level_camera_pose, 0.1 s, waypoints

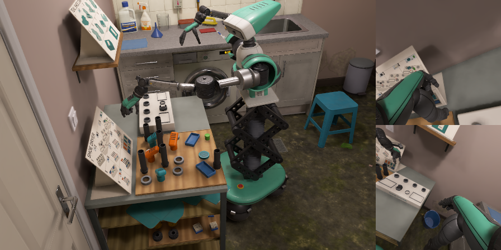R -25 758 1990, 1 98 -20, -100 -1 -10, 96, tips 15 -12 123, 21 106 124, 4 106 125, -13 107 122, -28 104 102. L -381 956 1467, -4 99 9, 94 1 35, 38, tips 15 -10 124, 15 -83 126, 6 -43 74, -9 -40 66, -22 -39 60. Base. Camera 1118, -3 58 81, 100 6 0
R494690748501598480400499490096t500500500i500500500m500500500r500500500l500500500 L405739617496599509594501535038t500500500i500500500m500500500r500500500l500500500 B500500500

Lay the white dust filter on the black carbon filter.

R494690747501598480400500491096 L406741612497600509597501526038r500500499l501500499 B501500500
